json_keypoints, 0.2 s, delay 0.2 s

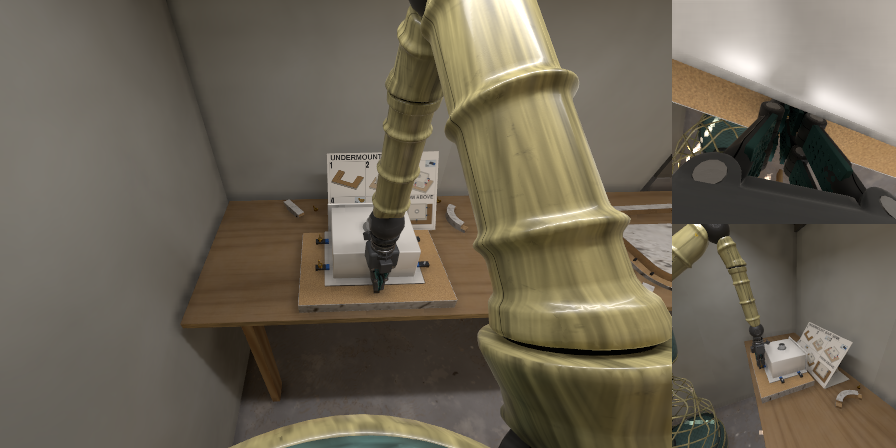R 592 -315 921, 0 0 -100, -19 -98 0, 3. Base. Head -19 41. Camera 130 -27 1608, 71 -24 -66, -32 -95 0
{"arm": {"points": [591.0, -314.2, 1040.6, 593.7, -303.1, 920.5, 589.4, -326.1, 920.6]}, "base": [0.0, 0.0, 0.000], "head": [-0.329, 0.720]}

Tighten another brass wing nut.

{"arm": {"points": [591.2, -314.4, 1040.3, 594.4, -297.8, 920.2, 587.0, -331.5, 920.3]}}
